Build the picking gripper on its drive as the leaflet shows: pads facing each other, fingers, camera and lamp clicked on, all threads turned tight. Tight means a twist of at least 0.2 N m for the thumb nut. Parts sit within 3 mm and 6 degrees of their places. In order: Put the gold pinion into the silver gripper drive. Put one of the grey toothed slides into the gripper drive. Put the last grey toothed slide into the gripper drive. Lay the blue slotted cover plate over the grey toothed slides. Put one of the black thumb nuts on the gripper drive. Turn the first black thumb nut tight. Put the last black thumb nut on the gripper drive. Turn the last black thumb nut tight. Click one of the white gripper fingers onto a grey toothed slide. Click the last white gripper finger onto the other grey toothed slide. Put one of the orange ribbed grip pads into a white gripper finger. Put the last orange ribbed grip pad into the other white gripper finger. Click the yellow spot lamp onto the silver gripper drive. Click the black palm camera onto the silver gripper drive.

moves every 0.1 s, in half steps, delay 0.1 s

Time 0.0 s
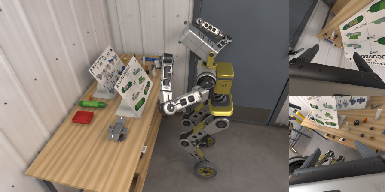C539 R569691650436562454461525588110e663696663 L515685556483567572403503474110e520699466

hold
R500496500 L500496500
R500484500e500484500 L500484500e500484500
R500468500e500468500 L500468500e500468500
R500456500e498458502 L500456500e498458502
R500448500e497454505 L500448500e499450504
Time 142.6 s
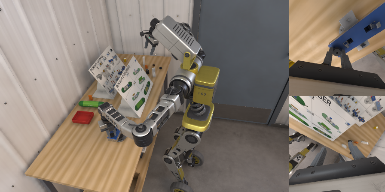C539 R497675598472595513452474584070e566652629 L436734450500600500592500540025e486674398

L500500500500586500500
L500500500500604500500
L500500500500608500500
L500500500500608500500
L500500500500606500500
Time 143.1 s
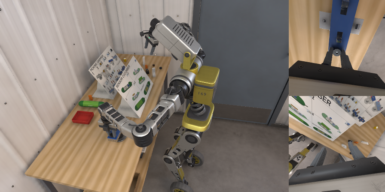C539 R497675598472595513452474584070e566652629 L436734450500600500590500457025e486674398

L502500499500606500500
L502500499500608500500
L502500499500608500500
L502500499500608500500
L502500499500608500500
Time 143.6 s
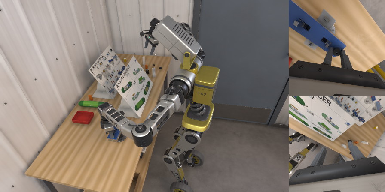C539 R497675598472595513452474584070e566652629 L436734450500600500500500400025e486674398

L502500499500606500500
L502500499500606500500
L501500497500608500500
L501500497500608500500
L501500497500606500500
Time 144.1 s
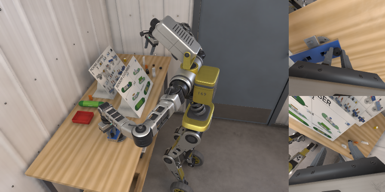C539 R497675598472595513452474584070e566652629 L436734450500600500414500448025e486675398

L501500497500606500500
L501500497500608500500
L501500497500608500500e499494498
L501500497500606500500
L501500497500606500500
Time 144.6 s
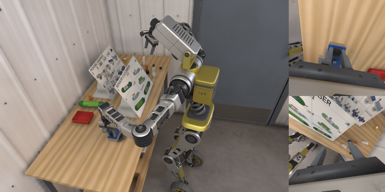C539 R497675598472595513452474584070e566652629 L436734450500600500407500537025e486674398

L501500497500608500500
L499500498500608500500
L499500498500606500500
L499500498500606500500
L499500498500608500500
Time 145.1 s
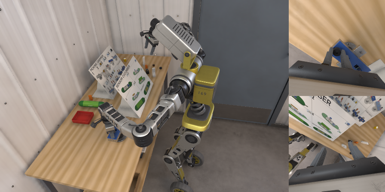C539 R497675598472595513452474584070e566652629 L436734450500600500483500599025e486674398

L499500498500608500500
L499500498498600501500
L499500498498562501500
hold
hold
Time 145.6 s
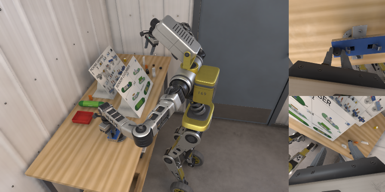C539 R497675598472595513452474584070e566652629 L436734450500600500558500581025e486674398

L499500498500500500500
hold
hold
L499500498500500500510
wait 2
L501500502
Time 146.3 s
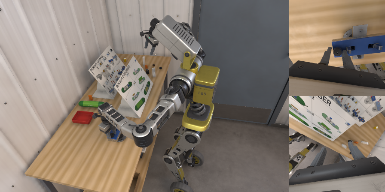C539 R497675597472595513452474584070e566652629 L436734449500600500559500581035e486674398

L501500502500492500500
L501500502500456500500
L500500500500418500500
L500500500500402500500
L500500500500398500500
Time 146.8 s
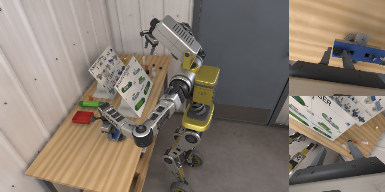C539 R497675598472595513452474584070e566652629 L436734449500600500520500598035e486674398

L500500500500398500500
L500500500500398500500
L500500500500398500500
L500500500500398500500
L500500500500398500500
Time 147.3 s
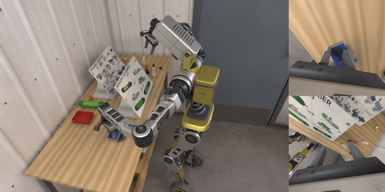C539 R497675598472595513452474584070e566652629 L436734449500600500423500564035e486675398

L500500500500396500500
L500500500500396500500
L500500500500398500500
L500500500500398500500
L500500500500398500500
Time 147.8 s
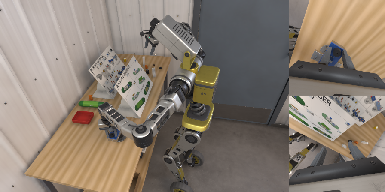C539 R497675598472595513452474584070e566652629 L436734449500600500404500471035e486675398

L500500500500398500500
L500500500500398500500
L500500500500398500500
L500500500498398501500
L500500500498398501500
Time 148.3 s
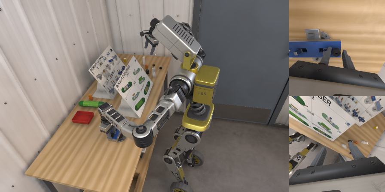C539 R497675598472595513452474584070e566652629 L436734449500600500461500408035e486675398

L501500502500398500500
L500500500500398500500
L500500500500398500500e497494499
L500500500500398500500
L498500501500404500500
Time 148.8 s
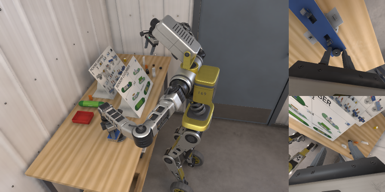C539 R497675598472595513452474584070e566651630 L436734450500600500563500422035e486675398

L500500500500440500500
hold
hold
L500500500500500500500
hold
L500500500500500500465
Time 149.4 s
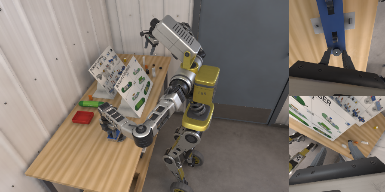C539 R497675598472595513452474584070e566652630 L436734450500600500581500441035e486675398

hold
hold
hold
L502500499500508500500
L502500499500542500500
L502500499500580500500
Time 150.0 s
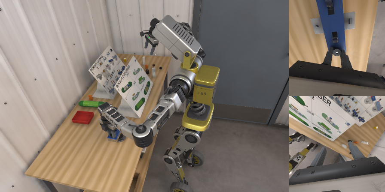C539 R497675598472595513452474584070e566651630 L436734450500600500580500440025e486675398

L502500499500598500500
L502500499500600500500
L502500499500600500500
L502500499500602500500
L502500499500602500500
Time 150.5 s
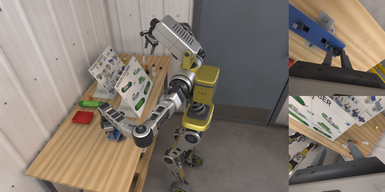C539 R497675598472595513452474584070e566651629 L436734450500600500506500400025e486675398

L502500499500600500500
L501500497500600500500
L501500497500600500500
L501500497500600500500
L501500497500602500500
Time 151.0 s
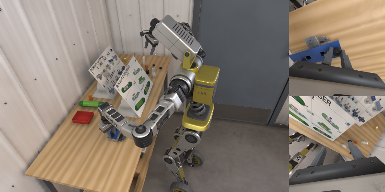C539 R497675598472595513452474584070e566651630 L436734450500600500417500445025e486675398

L501500497500602500500
L501500497500600500500
L501500497500602500500
L500500500500602500500
L501500502500600500500e497494499
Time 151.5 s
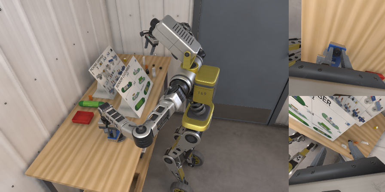C539 R497675597472595513452474584070e566651629 L436734449500600500404500527024e486675398

L503500501500602500500
L502500499499602498500
L502500499499602498500
L502500499500602500500
L501500497500594500500
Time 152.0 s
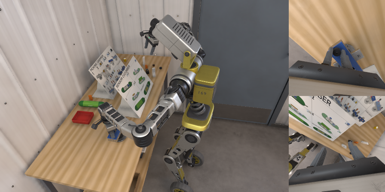C539 R497675598472595513452474584070e566651630 L436734450500600500466500594026e486675398

L499500498500558500500
L499500498500520500500
hold
hold
L501500497498502501513
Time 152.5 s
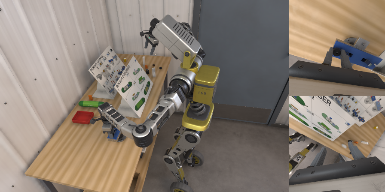C539 R497675598472595513452474584070e566651630 L436734450500600500510500599024e486675398

hold
L500500500
hold
hold
L500500500
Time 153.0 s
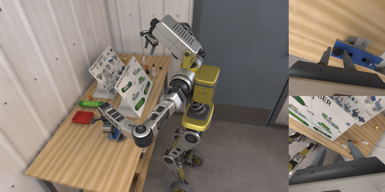C539 R497675598472595513452474584070e566651630 L436734450500600500511500599037e486675398

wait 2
R505510511501496497474 L500488500
R510524526500492496500 L500470500
R517542547502488495500 L498444501500498504500
R525558563503482492500 L496424502501494511500
R530566574507478490500 L496410500500492515500
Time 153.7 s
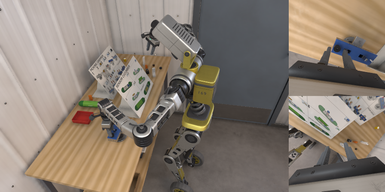C539 R500682605474596512445475580044e571655631 L436725450497600500510501600037e487674398

R531570578508478490500 L496404500499492516500
R530570579509478491500 L494402501499490516500
R530570579510478493500 L494402501499490516500
R530572579509478491500 L491402500499490518500
R529570577509478491500 L492404502501492517500
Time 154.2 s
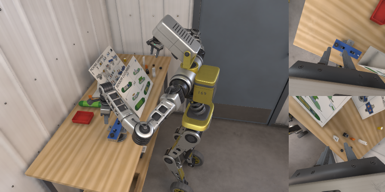C539 R508702627480597515427475564044e587665632 L434698449481598498501502600037e486671398

R523560564507480492500 L492422502501494513500
R520550553503484492500 L492440502500494509500e480492518
R520546548500486491500 L490448502500494509500
R523556555498482490500 L488456503500496509500
R527568564492478488500 L488468503501498506500e500472504
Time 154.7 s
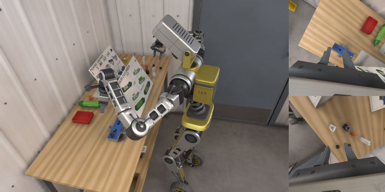C539 R515720645486598514414481548044e595670631 L432678450469595497494501600037e480668402

R529574568489476485500 L492482502500498504500e503478501
R528578566488476483500
R526580561489476485500e470510507
R522578554491478489500e465510505
R514562535494484492500e471508504
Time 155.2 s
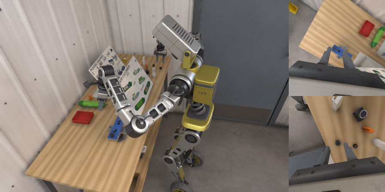C539 R523741663498600501404498528044e588673632 L431675450468595497493501600037e481665402

R506542513498492496500e483508501 L500500500
R501520502500496500500
R502510499
hold
hold
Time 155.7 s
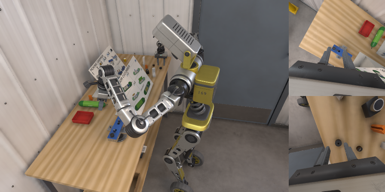C539 R524748665500600500403500524044e586675633 L431675450468595497493501600037e481665402

hold
R496508502
R492520502
R492532502501500497500
R495536503
R498532501
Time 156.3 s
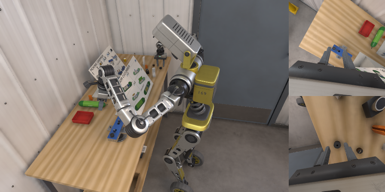C539 R522753665501600500403501524044e582677633 L431675450468595497493501600037e481665402

R500522500
R500512500
hold
hold
hold
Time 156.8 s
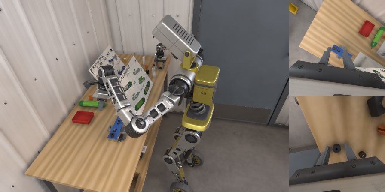C539 R522757665501600500403501524044e582678633 L431675450468595497493501600037e481665402

R500500500500500500460
R500500500500500500460
R500500500500500500470
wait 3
R500484500
R500466496501498502500
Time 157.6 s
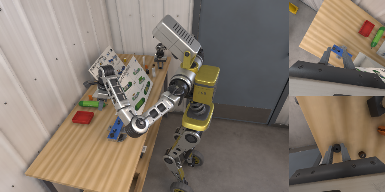C539 R522757665501600500403501524024e582678633 L431675450468595497493501600037e481665402

R494444478503490505500
R492430459505480506500
R489426441510474508500
R486430427517474512500
R486438421519474513500
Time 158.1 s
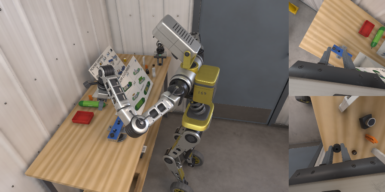C539 R520740655494600507401493508024e594672631 L431675450468595497493501600037e481665402

R484442417520474511500
R482446413519474509500
R481448410514474507500
R482452407511472504500
R481456405505472502500
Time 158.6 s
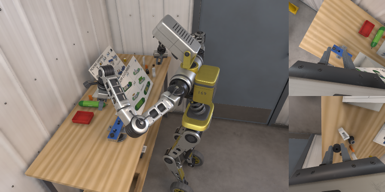C539 R516724631481596521403485481024e597671631 L431675450468595497493501600037e480665402

R479462402500474500500
R477468398495472498500e447484509 Le502500499
R475474397492472497500e438482509
R472480396489472496500e425480504
R471488394489472496500e417486501
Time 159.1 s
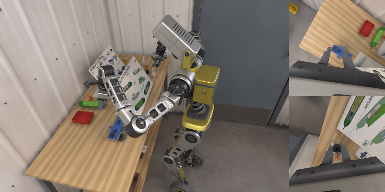C539 R509715603477596513411484457024e581667633 L431675450468595497493501600037e480665402

R470494395492472497500e411492497
R468504396494472496500e404494491
R467512399497472497500e399494482
R469526409500474500500e405502475
R473538422503478503500e418508474
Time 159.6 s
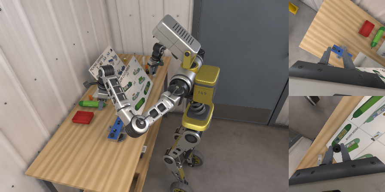C539 R500715574478597503425485435024e554665629 L431675450468595497493501600037e481665402

R485540452503484503500e447516480
R493532479502488504500e481514493
R497518495e497508499
Re500506500
hold
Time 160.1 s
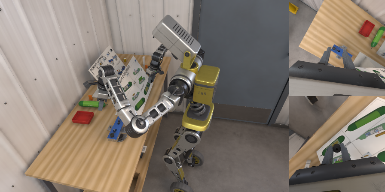C539 R497723565475597502433485427024e547668626 L431675450468595497493501600037e480665403

hold
hold
B500500507
B500500519
B500500533
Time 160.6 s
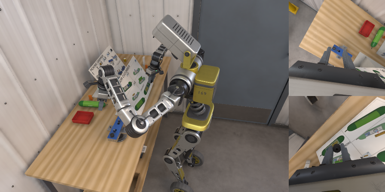C539 R497723565476597502434485427024e546668626 L431675449468595497493501600037e481665402

L501500497 B500500545
R499500498 B500500555
L501500497 B500500563
B500500569
B500500573
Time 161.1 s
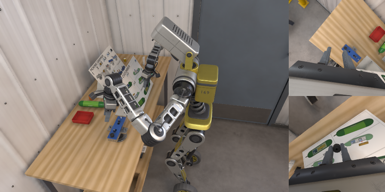C539 R487723551476597497448485416024e524668621 L443675426469595491475501597037e501665388

B500500573
B500500570
B500500565
B500500558
B500500549
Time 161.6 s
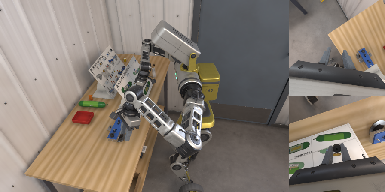C539 R477723528477597491473485405024e494668605 L469675396472595483450501586037e535665375

B500500537
L500500502 B500500524
R500500502 L498500502 B500500511
L497500504
L498500502
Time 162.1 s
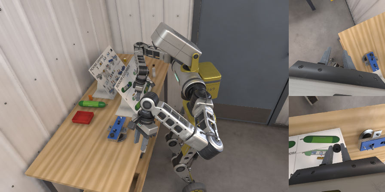C539 R474723517478597488485485402024e482668596 L483675385475595480439501579037e551665373

hold
hold
hold
R499490494502498498500
R497480483502494498500
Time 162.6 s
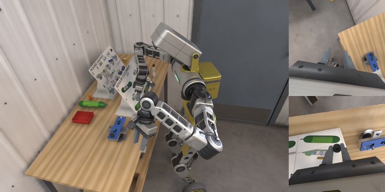C539 R474722517479597489486485402024e481668595 L482675385475595479439501579037e551665373

R485468467505488497500
R473460451507484495500
R457466440507480495500
R443478436507478495500
R435490437507478495500
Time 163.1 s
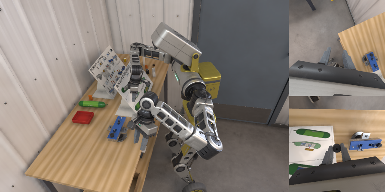C539 R467714505484598491499491400024e476664584 L482676385475595479439501579037e551665373

R433500439507478493500
R432514443509478491500
R437528447510478489500
R454550460510480489500
R473562477508482491500
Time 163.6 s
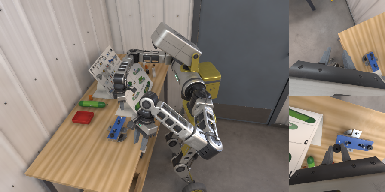C539 R449718489495600498520499402024e471665562 L482676385475595479439501579037e551665373

R487552492505488495500
R496534499
R500516500
R500506500
hold
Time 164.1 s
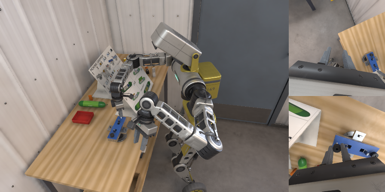C539 R447728487499600501527501404024e470670555 L482675385475595480439501579037e551665373

R500502500500500498500
hold
hold
hold
R500506500
R500512500
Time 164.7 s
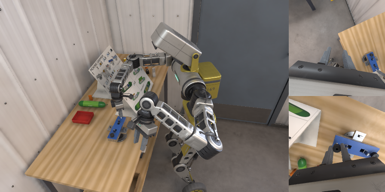C539 R447728487500600501527501404024e470671555 L482675385475595480439501579037e551665373

R500514500
R500512500
R500512500
R500512500
R500510500
